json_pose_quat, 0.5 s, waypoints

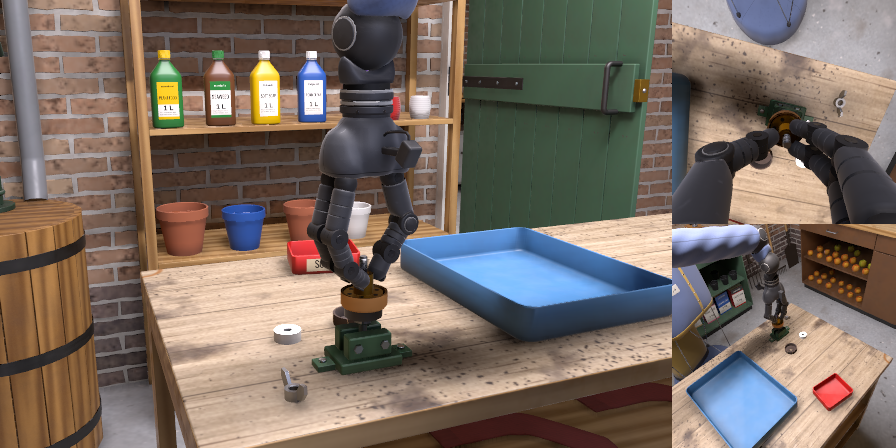R 679 -3 120, 0 0 -100, 23 97 0, 11, tips 0 -18 176, 15 16 178, -15 16 178. Camera 177 543 352, 69 -68 -24, -70 -71 0
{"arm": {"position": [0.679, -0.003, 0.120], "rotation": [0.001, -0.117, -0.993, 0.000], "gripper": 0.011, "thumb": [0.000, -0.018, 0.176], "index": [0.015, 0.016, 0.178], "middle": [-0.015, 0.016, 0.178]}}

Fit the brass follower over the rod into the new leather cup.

{"arm": {"position": [0.679, -0.003, 0.112], "rotation": [0.003, -0.117, -0.993, -0.003], "gripper": 0.017, "thumb": [0.000, -0.021, 0.176], "index": [0.015, 0.019, 0.178], "middle": [-0.015, 0.019, 0.178]}}
